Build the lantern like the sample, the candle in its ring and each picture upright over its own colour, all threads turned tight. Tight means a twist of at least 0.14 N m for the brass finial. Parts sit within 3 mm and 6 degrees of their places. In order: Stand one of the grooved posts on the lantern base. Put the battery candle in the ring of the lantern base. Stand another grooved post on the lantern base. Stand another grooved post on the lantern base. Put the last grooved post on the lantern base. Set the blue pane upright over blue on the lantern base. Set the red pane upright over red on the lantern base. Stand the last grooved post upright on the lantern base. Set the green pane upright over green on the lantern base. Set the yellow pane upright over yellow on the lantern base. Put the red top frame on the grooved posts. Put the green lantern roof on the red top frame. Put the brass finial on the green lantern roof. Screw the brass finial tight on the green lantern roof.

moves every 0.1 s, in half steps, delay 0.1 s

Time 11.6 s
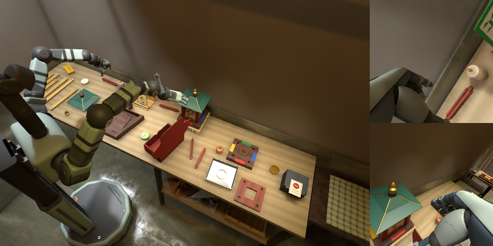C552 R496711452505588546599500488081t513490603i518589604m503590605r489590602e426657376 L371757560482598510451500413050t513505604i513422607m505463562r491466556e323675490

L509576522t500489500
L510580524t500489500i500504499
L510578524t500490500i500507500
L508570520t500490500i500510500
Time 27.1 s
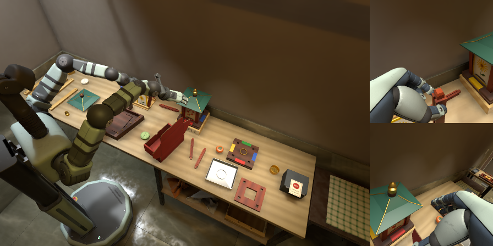C552 R496711452505588546599500488081t513490603i518589604m503590605r489590602e426656376 L455736489549584476460497408008t512477605i513449605m505463560r492466552e357677478

L477420468497536497500
L477422468497536497500
L477426470497534497500
L481430473497532497500
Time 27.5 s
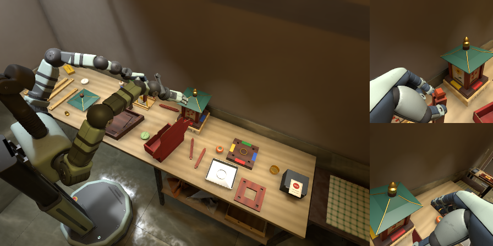C552 R496711452505588546599500488081t513490603i518589604m503590605r489590602e426657376 L450719482542582462436496423008t512477605i513449605m505463560r492466552e345670480

L485448480497524497500
L490468487497514499500
L494484491
L497494497500502500500
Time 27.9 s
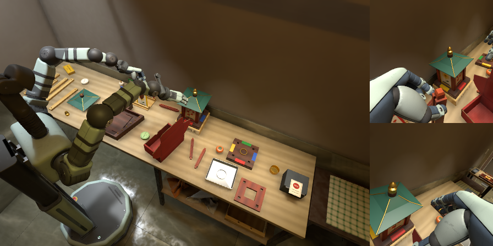C552 R496711452505588546599500488081t513490603i518589604m503590605r489590602e426657376 L447709478536581454425496434008t512477605i513449605m505463560r492466552e340668480

hold
hold
hold
hold
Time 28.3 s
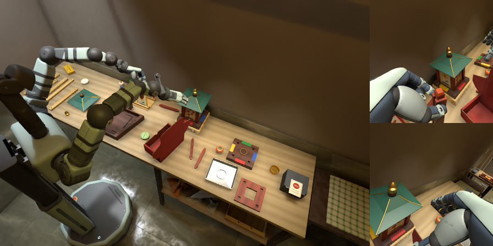C552 R496712452505588546599500488081t513490603i518589604m503590605r489590602e426657376 L447709478536581454425496434008t512477605i513449605m505463560r492466552e340668480

L499500498
L499502496
hold
hold
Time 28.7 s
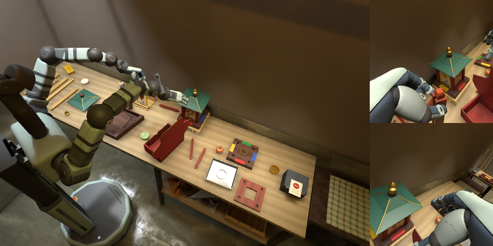C552 R496712452505588546599500488081t513490603i518589604m503590605r489590602e426657376 L447709478536581454425496434008t512477605i513449605m505463560r492466552e340668480

L497498499
hold
B500501503
B500503511
B500507523
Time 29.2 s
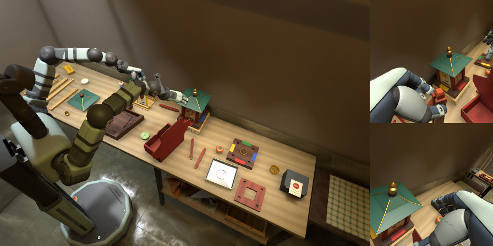C552 R496712453505588547599500489081t513490603i518589604m503590605r489590602e426657378 L446709478536581454425495434008t512477605i513449605m505463560r492466552e338668481

B500511536
B500515546
B499518555
B499520563
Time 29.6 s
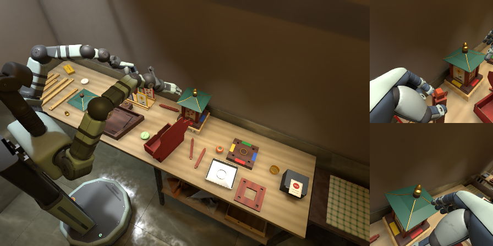C552 R485712471500588547600500499081t513490603i518589604m503590605r489590602e423657389 L433709491540581458432495427008t512477605i513449605m505463560r492466552e326668483

B499521569
B499522573
B498523575
B498524575
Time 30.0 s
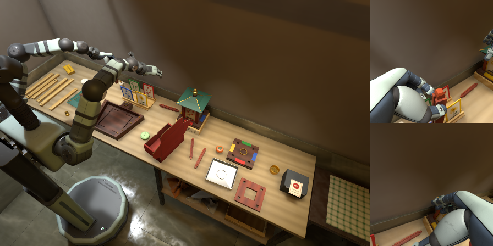C552 R455712506491588546598500520081t513490603i518589604m503590605r489590602e411656412 L400709515548581467449495414008t512477605i513449605m505463560r492466552e297668484

B499523572
B499521568
B499519562
B499517554
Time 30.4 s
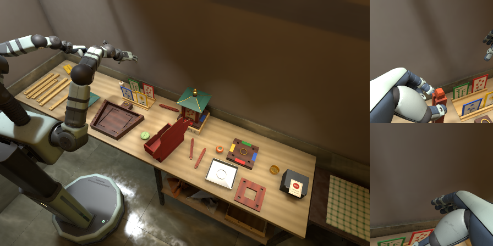C552 R415711535481589542591500541081t513490603i518589604m503590605r489590602e394656433 L359709531555581479470495405008t512477605i513449605m505463560r492466552e267668478

B499514544
B500510533
B500506522
B500503510
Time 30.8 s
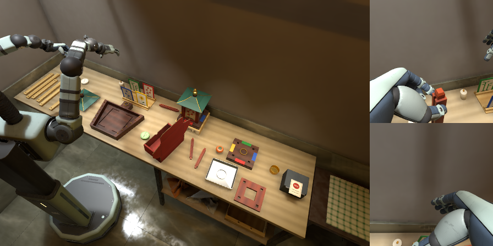C552 R385711548475589539584500554081t513490603i518589604m503590605r489590602e380657446 L331709537557581487484496401008t512477605i513449605m505463560r492466552e247668470

hold
hold
hold
hold
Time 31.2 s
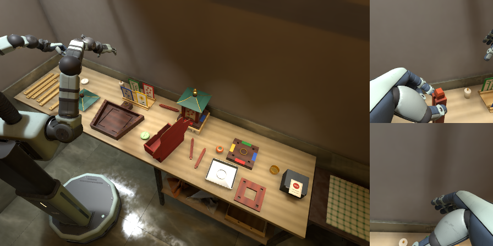C552 R384712549474588539584500555081t513490603i518589604m503590605r489590602e380657446 L331709537557581488485495401008t512477605i513449605m505463560r492466552e247668470

hold
hold
Rr500496501
Ri501500500m501500500r500476499
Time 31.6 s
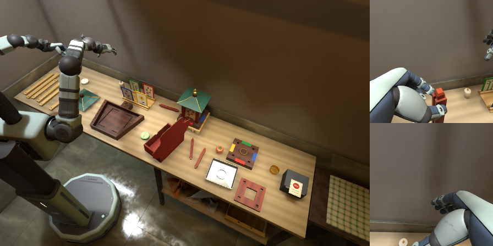C552 R384711549474588539584500555081t513490603i518589604m503590605r489590602e380657446 L330709537557581488485495401008t512477605i513449605m505463560r492466552e247668470

Ri502500500r501449481
Rm502500500r502449459
Rr503469458
Rr502491470
